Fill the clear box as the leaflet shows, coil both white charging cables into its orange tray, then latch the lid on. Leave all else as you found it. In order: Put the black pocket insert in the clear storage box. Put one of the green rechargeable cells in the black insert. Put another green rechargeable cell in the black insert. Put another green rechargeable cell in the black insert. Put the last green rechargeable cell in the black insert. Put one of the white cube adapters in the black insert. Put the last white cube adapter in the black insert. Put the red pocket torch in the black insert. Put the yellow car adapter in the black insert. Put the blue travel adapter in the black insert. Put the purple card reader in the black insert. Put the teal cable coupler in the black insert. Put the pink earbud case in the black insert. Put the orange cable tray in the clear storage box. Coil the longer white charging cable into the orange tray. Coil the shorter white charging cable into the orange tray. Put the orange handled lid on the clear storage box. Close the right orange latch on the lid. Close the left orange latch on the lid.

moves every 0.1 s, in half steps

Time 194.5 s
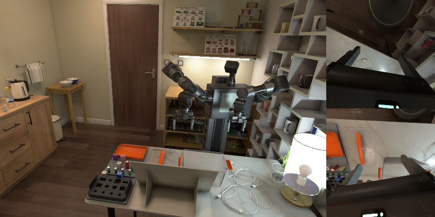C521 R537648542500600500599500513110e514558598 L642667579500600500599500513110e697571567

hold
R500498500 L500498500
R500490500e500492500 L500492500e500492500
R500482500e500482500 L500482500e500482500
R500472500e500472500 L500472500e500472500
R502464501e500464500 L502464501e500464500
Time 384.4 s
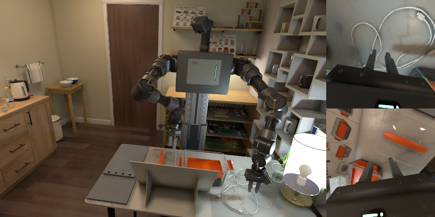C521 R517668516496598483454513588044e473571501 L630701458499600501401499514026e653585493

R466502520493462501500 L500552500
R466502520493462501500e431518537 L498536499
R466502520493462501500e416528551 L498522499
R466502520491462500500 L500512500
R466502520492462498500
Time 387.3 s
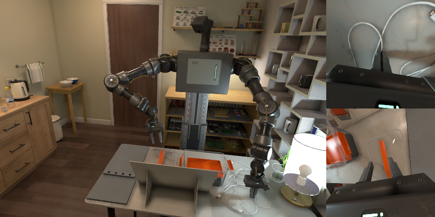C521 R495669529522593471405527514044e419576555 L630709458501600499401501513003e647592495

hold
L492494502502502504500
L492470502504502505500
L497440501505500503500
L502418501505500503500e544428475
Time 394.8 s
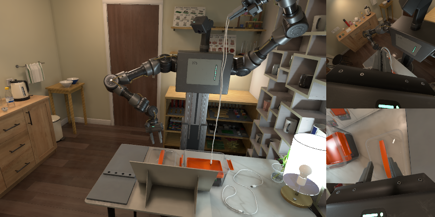C521 R495669529522593471405527514044e419576555 L577480501435553554576540551003e664482514

L516534528522496473500
L502534529520496472500
L492534530520496472500
L485534531519498471500
L479534529517498470500
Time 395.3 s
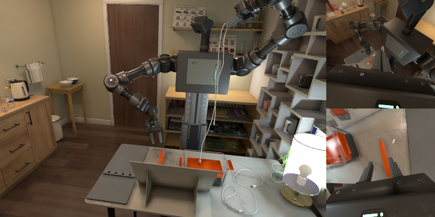C521 R495669529522593471405527514044e419576555 L576488508447558562580511558003e664483513

L469534531514500471500
L463534529513500473500
L457534526513500473500
L453534522511500472500
L452534516510498474500
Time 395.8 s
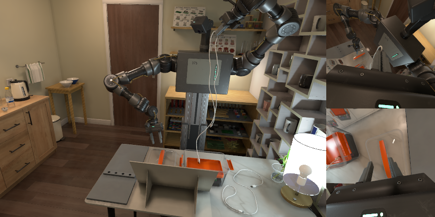C521 R495669529522593471405527514044e419576555 L566497515462562568580485558003e651481510

L454534513510496478500
L457534503511494481500
L464534491509494484500
L471534479510492487500
L479534472510490490500
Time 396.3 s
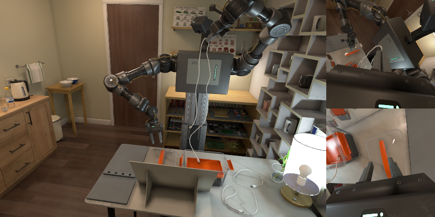C521 R495669529522593471405527514044e419576555 L556506513467561572573468560003e639482506

L487534465509488492500e478518483
L496534463510488494500
L506534462509488496500
L514534464508490498500
L519534467508492498500
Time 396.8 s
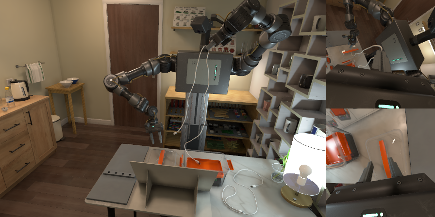C521 R495669529522593471405527514044e419576555 L556515504463556574565459564003e638488501

L523534472508496498500
L524534477508496498500
L523534483506498497500
L519534490506500497500
L517532494505502498500
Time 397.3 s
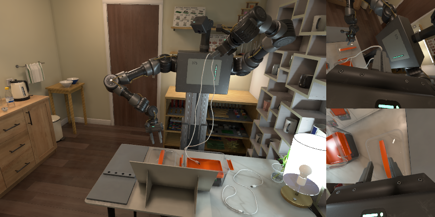C521 R495669529522593471405527514044e419576555 L562523499463552577563454562003e642494498

L513532498505504498500
L507534499503506499500
L503534499503506499500
L500534500502506501500
L500534500501506503500
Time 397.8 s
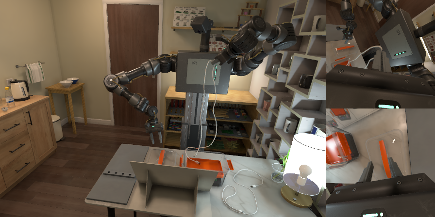C521 R495669529522593471405527514044e419576555 L563532499466550580566452558003e642498495

L501534498502506505500
L503534495502506505500
L507534492501506507500
L510534490500506509500
L516534488500504509500
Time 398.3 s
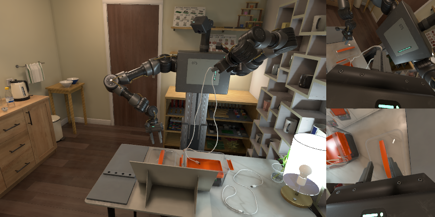C521 R495669529522593471405527514044e419576555 L564541497468548582572456554003e643502493

L520534489499504511500
L523534488499506511500
L528534486496506511500
L533534486496504511500
L535532487497504514500
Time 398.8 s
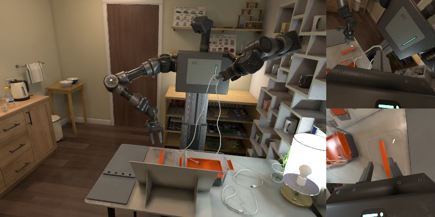C521 R495669529522593471405527514044e419576555 L571549494466546582578465552003e647505492

L537534491497506514500
L537534491497506514500
L536534493498506512500
L534534496498506512500
L533534498497506514500
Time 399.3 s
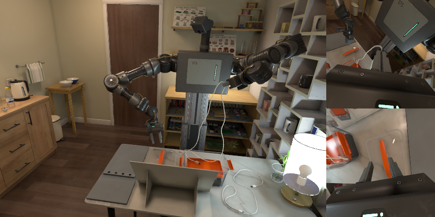C521 R495669529522593471405527514044e419576555 L580558492465544583584476548003e654508492

L532534500497506514500
L529534502498506512500
L526534508498506512500
L524534511499508513500
L519532515499510513500
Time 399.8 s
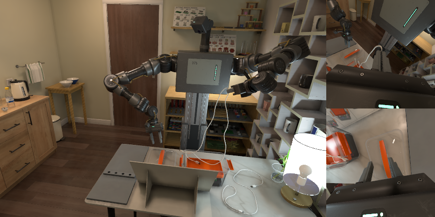C521 R495669529522593471405527514044e419576555 L587567494465541584589488543003e659511492

L515532518500512512500
L512534523502512513500
L509534526502512513500
L504534530500510516500
L501534531497508517500
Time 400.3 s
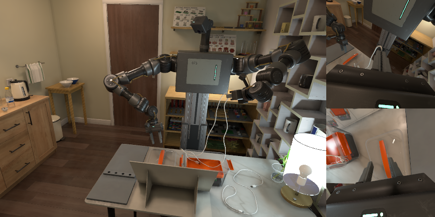C521 R495669529522593472405527514044e419576555 L589576500468536588594499534003e659515491

L499530530493496517500e538536501
L497526526488484516500e565540511
L495522525485474514500
L494520522482468511500
L492516518483464502500
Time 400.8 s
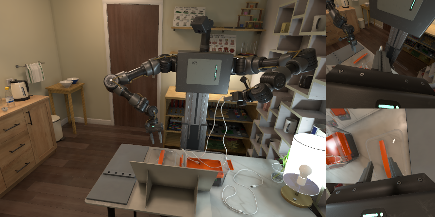C521 R495669529522593472405527514044e419576555 L588582506450541576586514549003e675524494

L491514516487462490500
L489510515488464484500
L488510514488464484500
L488512514491464483500
L487516518493462484500
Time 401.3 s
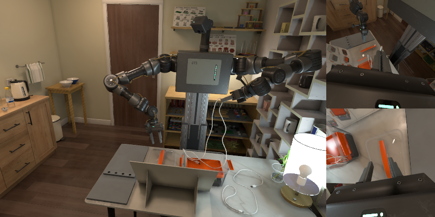C521 R495669529522593471405527514044e419576555 L585585510435555552567510573003e687525502

L484518523495462484500e519494515
L481520526499464486500e509492508
L486514517500476491500e499496502
L492506507
hold
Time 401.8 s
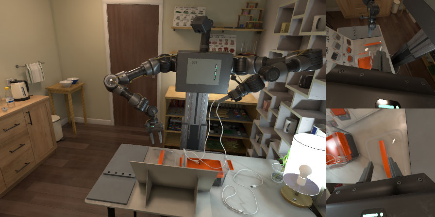C521 R495669529522593471405527514044e419576555 L582589514431562537551506586003e690524503

hold
hold
L483512518507490492500
L463526532514478483500
L450532536521474480500
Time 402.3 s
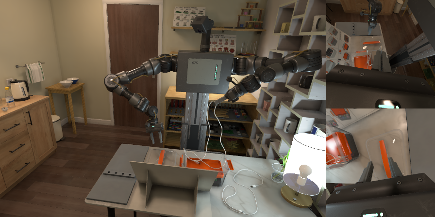C521 R495669529522593471405526514044e419576555 L577592518432564535543497590003e686524500

L447532529523474481500
L446532527525474480500
L448532523523472479500
L450530515523472481500e423500466
L448528510520470481500
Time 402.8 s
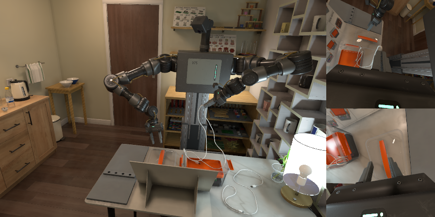C521 R495669529522593471405526514044e419576555 L564600524436569533518472594003e667526490

L447530504518468480500
L447530500517468482500
L452530491519468483500
L458530485519468483500
L463530479519468483500
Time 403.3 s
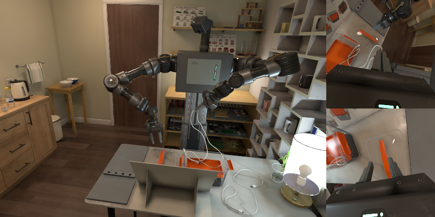C521 R495669529522593471405527514044e419576555 L551608522439574528487456589003e649528485

L466530474519466483500
L469530466519466483500
L473530462519468483500e461502496
L479530456519468483500e467504497
L486530451519468483500
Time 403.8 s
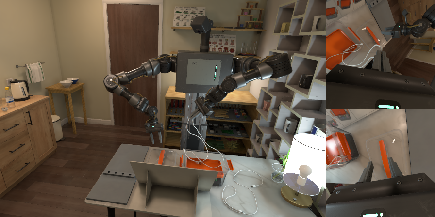C521 R495669529522593471405527514044e419576555 L544616513443579524455446572003e638530483

L491530447519468483500
L497532445517466482500
L502530444516466484500
L507530442516466484500
L513530441517466482500
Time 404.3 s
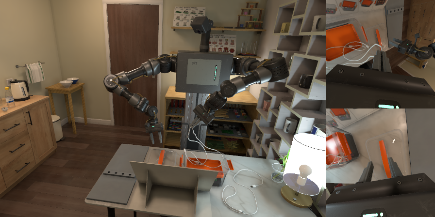C521 R495669529522593471405527514044e419576555 L544624499449583521430446546003e635535482

L516530443515466481500
L520530445514466483500e494508499
L523532447514466483500
L527532449514466483500
L530532451512464484500
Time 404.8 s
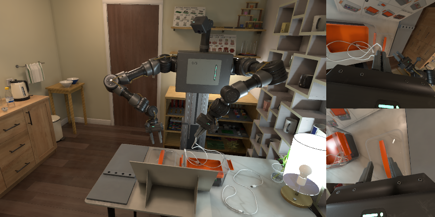C521 R495669529522593471405527514044e419576555 L550632485456588518413454515003e634538482

L534530457512464484500
L535530462512464484500
L537530468512464484500
L537530475512464484500
L540530479512464484500
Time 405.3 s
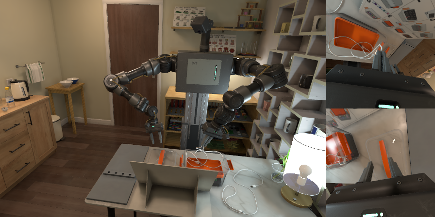C521 R495669529522593471405527514044e419576555 L559639476464592515407467481003e635543482

L540530486511464485500
L544530491509462484500e512510500
L547530494508462486500
L549530498508462486500
L552532502510462487500
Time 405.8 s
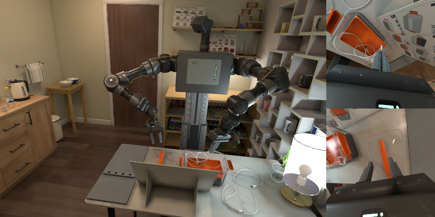C521 R495669529522593471405527514044e419576555 L570647474472595512416481449003e639547482

L555530501508462486500
L555530501507464488500
L555530504507462488500
L555530504505462487500
L552530506505462487500
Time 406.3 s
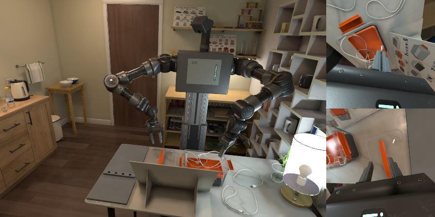C521 R495669529522593471405527514044e419576555 L584655475479597509436493423003e647552483

L547532511504460489500
L538530515504460489500e518518505
L531530522504460489500e511518504
L523530532504460489500e507522504
L516532541503462490500e504530505
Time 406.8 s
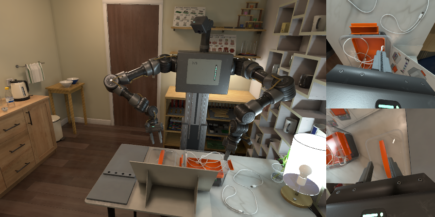C521 R495669529522593471405527514044e419576555 L593663480486599506467501406003e652558484

L509532549503462490500e502532505
L506532554503460490500e497534505
L500530557502460492500e488536505
L498530556502460492500
L494530554501458494500
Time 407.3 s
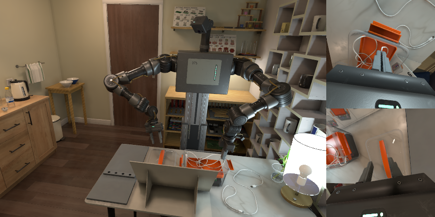C521 R495669529522593471405527514044e419576555 L593671494492600505502505400003e650566486

L491532552501458494500
L488532546500460496500
L484532541500460496500
L477532533500458496500
L467532525500460496500
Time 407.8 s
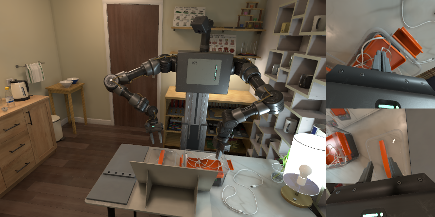C521 R495669529522593471405527514044e419576555 L589679504495600502538504408003e645578488

L458532518499464497500e449534508
L451532509499466497500
L449534501499468497500
L452530496499472497500
L468520496499484497500
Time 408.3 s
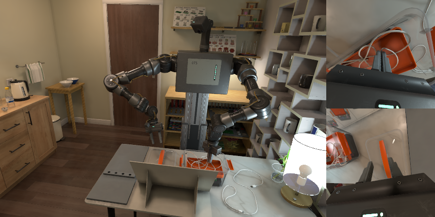C521 R495669529522593471405527514044e419576555 L577687505497600501562503422003e632586491

L487508499498494499500
hold
hold
hold
L501500498500500500510
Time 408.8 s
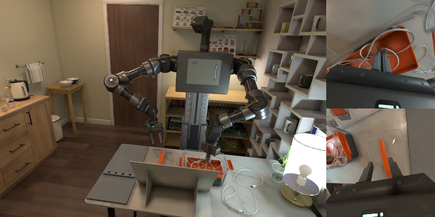C521 R495669529522593471405527514044e419576555 L576688505497600500563502422003e630587492

hold
hold
hold
L502498501
hold
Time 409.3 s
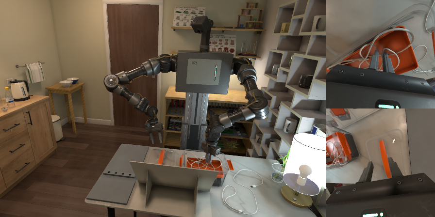C521 R495669529522593471405527514044e419576555 L576688505497600500563502422013e630587491

L500492500
L500472500500502500500
L500450500501508498500
L500434500501522498500e494448478
L502424501502542497500e487432474
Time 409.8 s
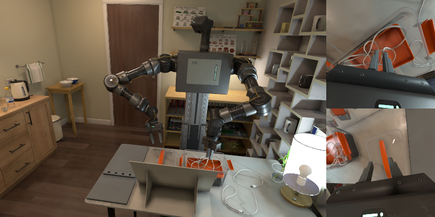C521 R495669529522593471405527514044e419576555 L577677505498600501554502416013e630581489

L508414498501564494500
L518418489500578491513
L533436475499584493500
L549460461498584492500
L564478451498584492500
